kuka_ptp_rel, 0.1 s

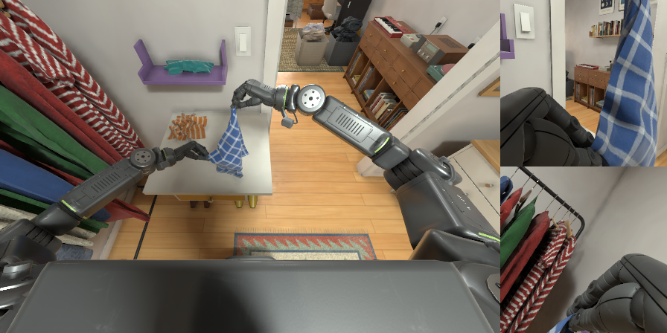R joints 59 36 -61 101 113 -25 -35, 529 43 1219, 11 74 -66, 32 60 73, 0, tips 12 37 105, 18 43 106, 4 41 106, -10 38 102, -23 40 92. L joints 21 57 -43 100 123 -27 -26, 488 160 1024, -4 -76 -64, -90 31 -31, 0, tips 13 -33 106, 18 -41 105, 4 -39 106, -11 -39 103, -24 -40 92. Torso joints 868. Base. Head 0 57. Camera 124 2 1529, 54 0 -84, 0 -100 0

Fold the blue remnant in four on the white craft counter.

R: PTP_REL {A1 0.65, A2 2.35, A3 -1.95, A4 2.20, A5 -3.36, A6 3.04, A7 3.91}
R: GRIP(0.2)
L: PTP_REL {A1 -0.63, A2 1.31, A3 0.85, A4 1.76, A5 -0.63, A6 0.97, A7 -1.49}
